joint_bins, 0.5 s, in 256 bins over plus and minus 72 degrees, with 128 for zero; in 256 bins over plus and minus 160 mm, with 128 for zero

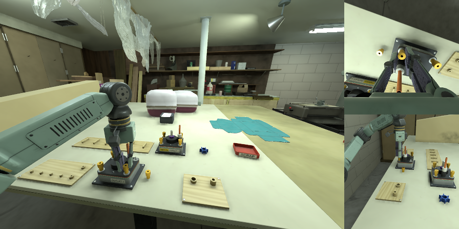R joints -57 115 59 100 57 112 136, 626 -9 92, -1 0 -100, 22 97 0, 18. Torso joints 597. Base. Camera 242 -34 373, 89 -36 -28, -37 -93 0

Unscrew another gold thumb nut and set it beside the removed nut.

123 136 133 128 123 121 28 25 129 128 128 128
